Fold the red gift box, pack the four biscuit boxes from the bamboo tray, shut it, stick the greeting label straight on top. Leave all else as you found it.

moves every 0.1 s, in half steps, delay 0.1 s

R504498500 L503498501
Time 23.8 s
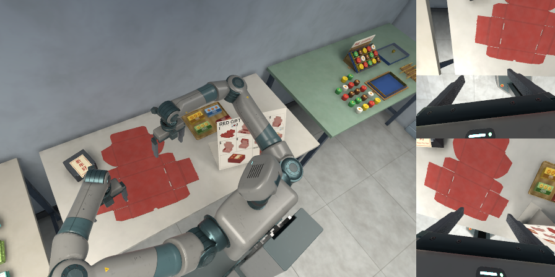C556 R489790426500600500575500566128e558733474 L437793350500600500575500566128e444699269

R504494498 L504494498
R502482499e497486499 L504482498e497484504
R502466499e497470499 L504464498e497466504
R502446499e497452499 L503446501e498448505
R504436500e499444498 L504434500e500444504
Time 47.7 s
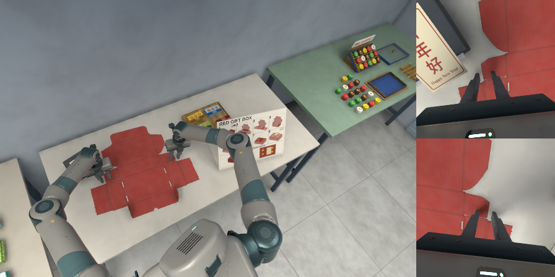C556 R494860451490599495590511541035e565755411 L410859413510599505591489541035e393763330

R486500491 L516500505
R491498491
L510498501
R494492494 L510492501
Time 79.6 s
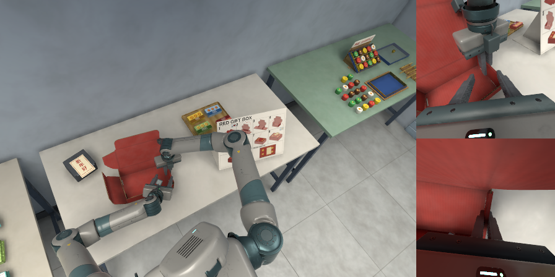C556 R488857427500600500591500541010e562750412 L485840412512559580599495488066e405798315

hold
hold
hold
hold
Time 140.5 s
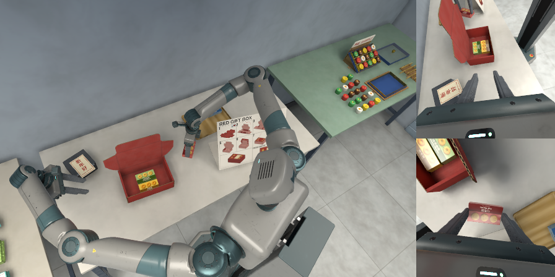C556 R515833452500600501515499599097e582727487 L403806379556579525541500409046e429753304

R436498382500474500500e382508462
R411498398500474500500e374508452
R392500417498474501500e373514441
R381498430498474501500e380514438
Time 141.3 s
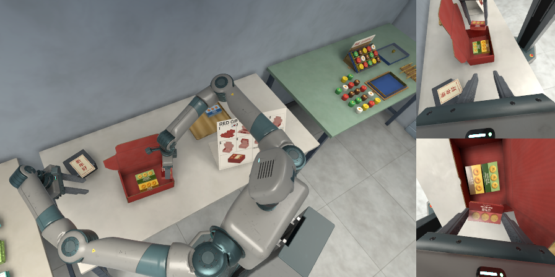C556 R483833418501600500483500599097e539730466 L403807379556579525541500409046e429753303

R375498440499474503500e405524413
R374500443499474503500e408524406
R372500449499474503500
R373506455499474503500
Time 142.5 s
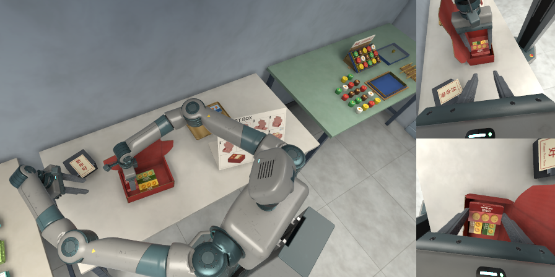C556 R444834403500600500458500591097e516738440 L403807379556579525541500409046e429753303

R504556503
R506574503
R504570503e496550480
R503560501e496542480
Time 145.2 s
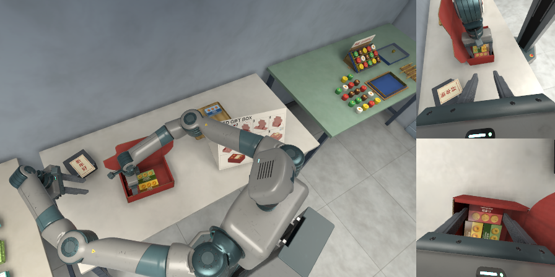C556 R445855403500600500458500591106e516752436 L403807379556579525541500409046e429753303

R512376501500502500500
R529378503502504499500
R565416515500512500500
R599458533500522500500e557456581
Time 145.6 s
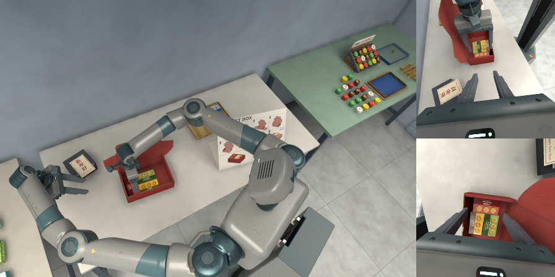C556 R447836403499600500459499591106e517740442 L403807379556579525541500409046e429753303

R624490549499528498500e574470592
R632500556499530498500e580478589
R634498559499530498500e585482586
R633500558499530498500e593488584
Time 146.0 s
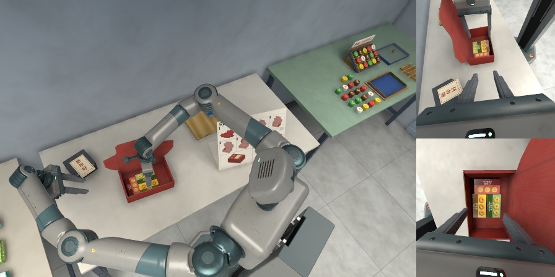C556 R467833411499600500474499597106e529732456 L403806379556579525541500409046e429752304

R633500558499530498500e598490581
R632498559499530498500e601490573
R634502559499530498500e605492568
R631500561499530498500
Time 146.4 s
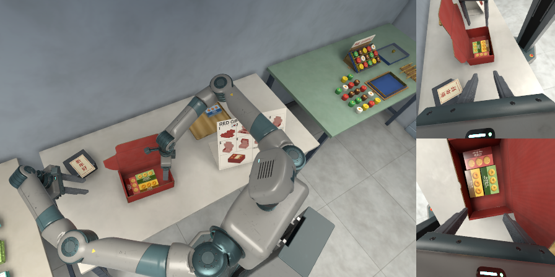C556 R491833423499600500494500600106e550729474 L403807379556579525541500409046e429753304

R626500569499530498500
R616500580499530498500
R596500598499530498500
R572498613499530498500e613492537 Le500498513
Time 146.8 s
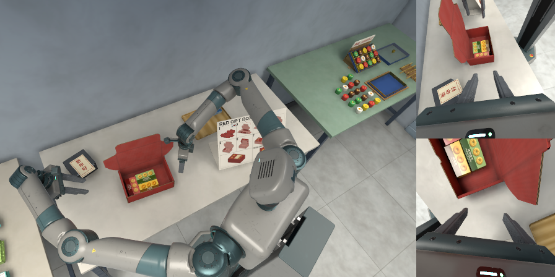C556 R511833436499600500512500599106e571728484 L403807379556579525541500409046e429753304

R542498628501530497500
R516498635501530497500
R496498636502530499500
R486498637500528500500
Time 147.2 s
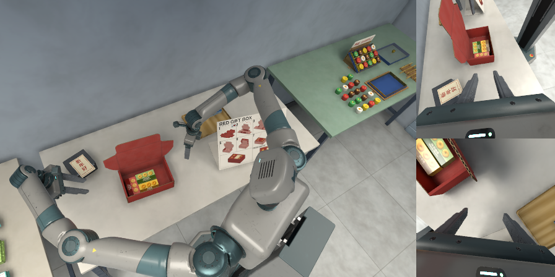C556 R515833458500600500529500596106e586727488 L403807379556579525541500409046e429752304

R484498638502528499500e513504502
R484498638502530499500e503506501
R491498639503530501500e503508501
R502498635503530501500e510510501
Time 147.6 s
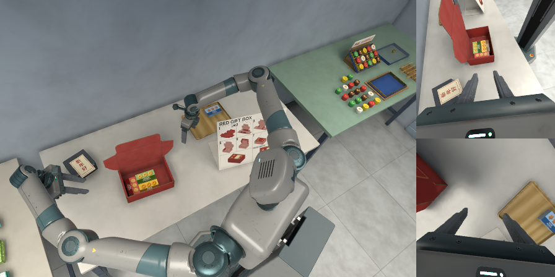C556 R512833479500600499543500590106e588728488 L403807379556579525541500409046e429752304

R533498628501530502500e527510504
R561498617503530501500e544508506
R581498613503530501500e558508507
R588498609503530501500e558508507
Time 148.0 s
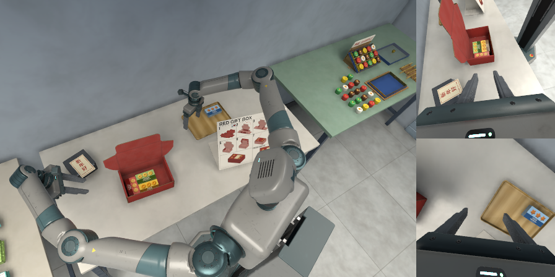C556 R519833503500600500560500580106e596729489 L403807379556579525541500409046e429753303

R590498608500530500500e556508502
R591498605500530500500e548508501
R591498605502530499500
R589498606502530499500
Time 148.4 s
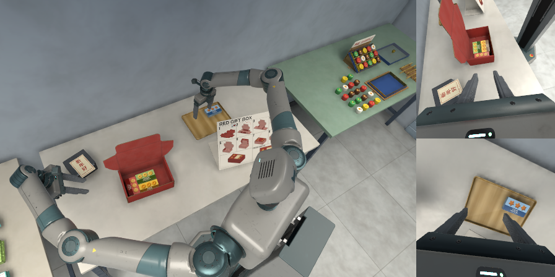C556 R533833520500600499572501570106e604730490 L403807379556579525541500409046e429753303

R590500608502530499500
R585508602502528499500
R570544578502522499500e490538499
R544576549502514499500e471550497
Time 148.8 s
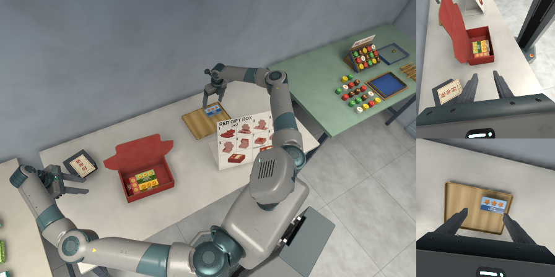C556 R549835540500600500584500555106e610734490 L403806379556579525541500409046e429753304

R521572523e469544497
Re476524497
hold
R500498496
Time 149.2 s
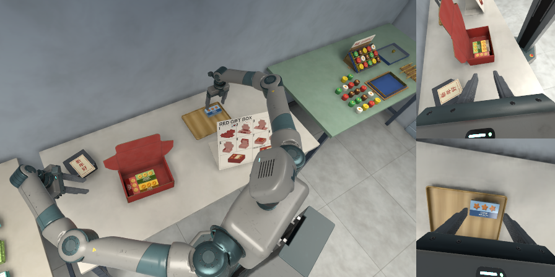C556 R551845543500600500585500552106e607739490 L403807379556579525541500409046e429752304

hold
R501502497500500500505
R497518495
R496540493
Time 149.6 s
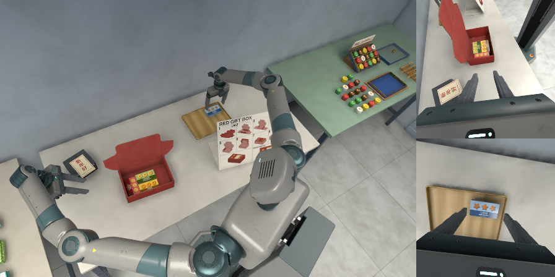C556 R551846543500600500585500552111e607740489 L403807379556579525541500409046e429752304

R495558491
R499562494
R500544496
hold
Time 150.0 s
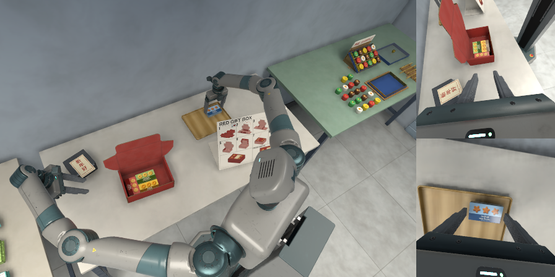C556 R551855542500600500585500552111e604744489 L403807379556579525541500409046e429752304

hold
hold
hold
hold
hold
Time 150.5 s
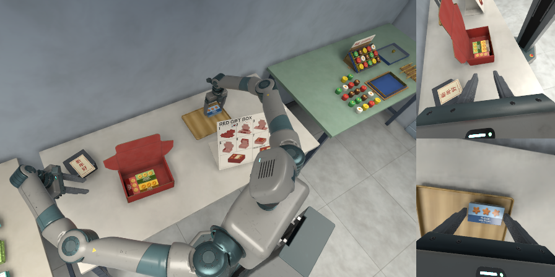C556 R551856542500600500585500552111e603746489 L403807379556579525541500409046e429752304

R500496496
hold
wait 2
R501498497501500502497
R501498497501500502496
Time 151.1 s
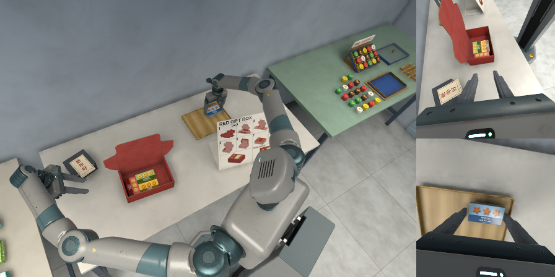C556 R550856542500600500585500552110e603746489 L403807379556579525541500409046e429752304

hold
R501496497500500500497
hold
R501496497500500500497
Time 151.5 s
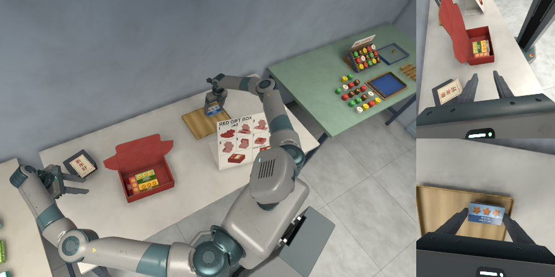C556 R550856542500600500585500552104e603746489 L403807379556579525541500409046e429752304

hold
R501498497500500500497
hold
hold
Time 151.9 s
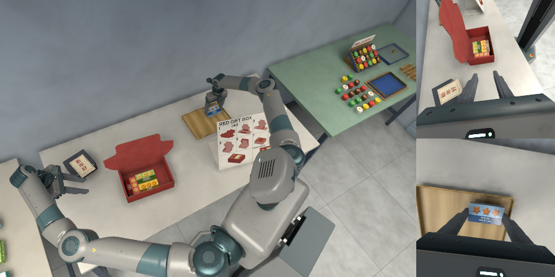C556 R550856542500600500585500552098e603746489 L403807379556579525541500409046e429752304

R501490497500498500500
R501452497500490500500
R500408496500480500500e523448506
R489378483500470500500e531430506
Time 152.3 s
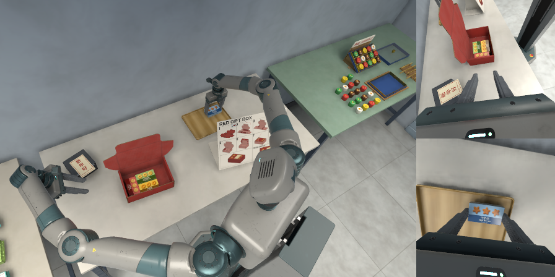C556 R550853542500600500584500555098e606743489 L403807379556579525541500409046e429752304

R474378464500464500500e521430505
R451412435500462500500e506452503
R433446414500464500500e486468503
R420478398499466498500e469482501
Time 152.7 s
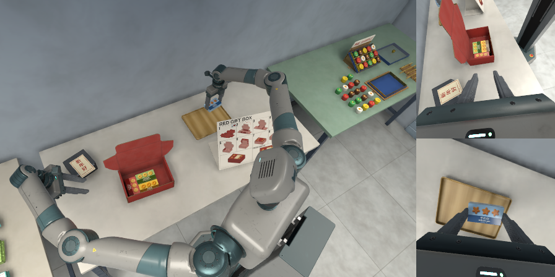C556 R547836537499600501573500569098e610733490 L403806379556579525541500409046e429752304

R415490393500466500500e460488501
R413494390500468500500e448492501
R415496389498468501500e443496499
R413494390498468501500e436496498
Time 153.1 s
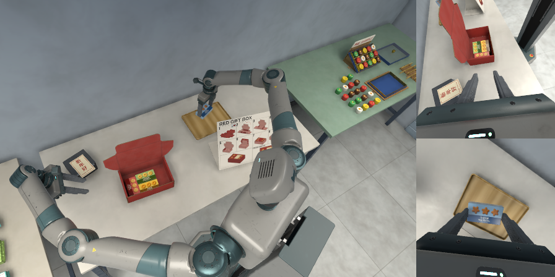C556 R533834520500600501557499582098e606730490 L403807379556579525541500409046e429753304

R416496391498468501500e427500496
R421498388500468500500e426500494
R428498384500468500500e430498492
R449496375500468500500e446494493
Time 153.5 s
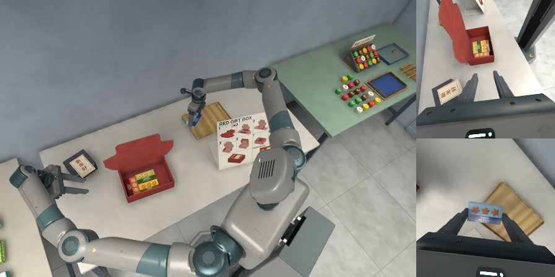C556 R517833499500600501539499592098e593729489 L403807379556579525541500409046e429752304

R470496369498468501500e460496494
R495496364498468501500e475494495
R510498363498468501500
R518498365500468500500
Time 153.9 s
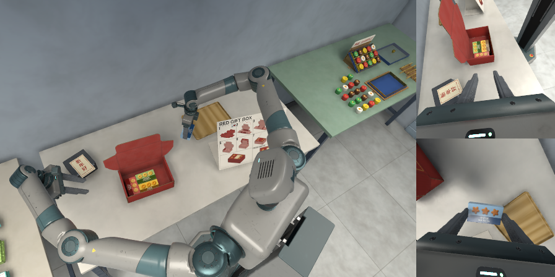C556 R512833477500600501520499598098e588727488 L403807379556579525541500409046e428753303

R520498364497468499500
R517498363497468499500
R510498363497468499500
R490498364500468500500e419504480
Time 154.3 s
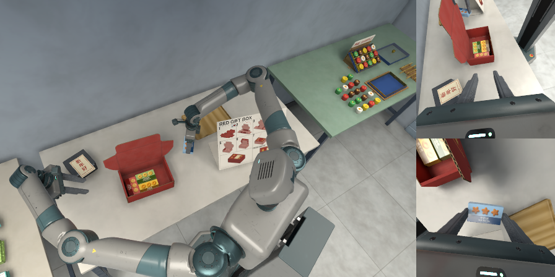C556 R514833457499600500504500600098e585727488 L403807379556579525541500409046e428753303

R468498369500468500500e395504470
R439498383500468500500e382506462
R416500400497468499500e377506453
R397500419497468499500
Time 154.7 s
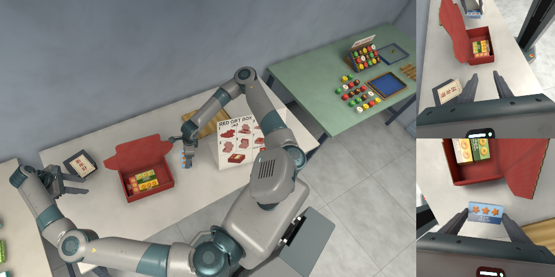C556 R510833435499600501485499599098e570728483 L403807379556579525541500409046e429752304

R386498432498468501500
R379504445498468501500
R384508458501470502500
R418506474501480502500
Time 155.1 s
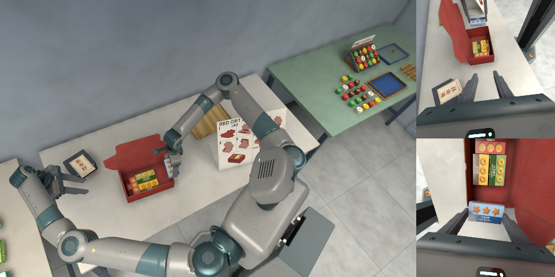C556 R492833423500600500466500594098e549729474 L403807379556579525541500409046e429752304

R458504489501490502500
hold
R501498502
hold
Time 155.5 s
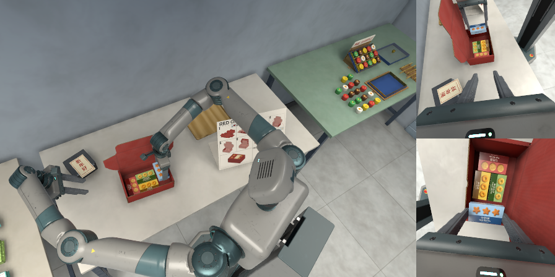C556 R481835419500600500458500591098e541731468 L403807379556579525541500409046e429752303

hold
hold
R503498501
R504500503
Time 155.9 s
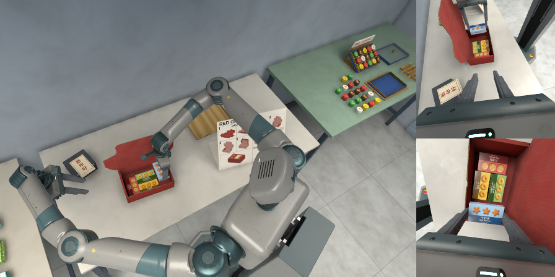C556 R481835419500600500458500591098e541732468 L403807379556579525541500409046e429752303

hold
hold
hold
hold
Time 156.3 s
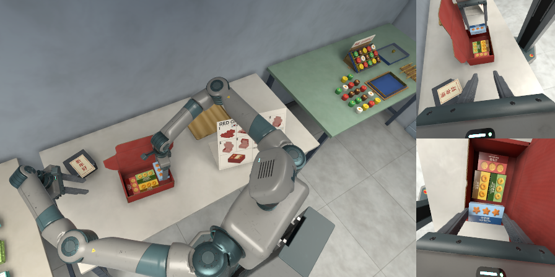C556 R481835419500600500458500591098e541732468 L403807379556579525541500409046e429752303

hold
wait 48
R505526502
R509554504e494536494
R511576503e493548492
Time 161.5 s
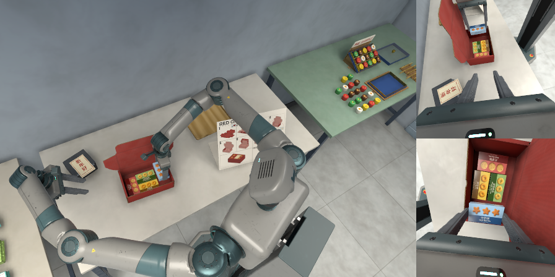C556 R481838420500600500458500591098e541734468 L403807378556579525541500409046e429752303

R509574504
R505566502
R503558501
R500550500
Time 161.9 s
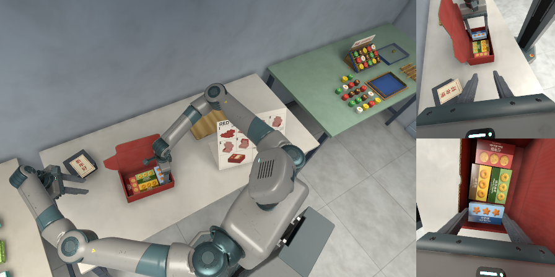C556 R482849420500600500458500591098e541740467 L403807379556579525541500409046e429752303

R499540498
R498524496
hold
hold
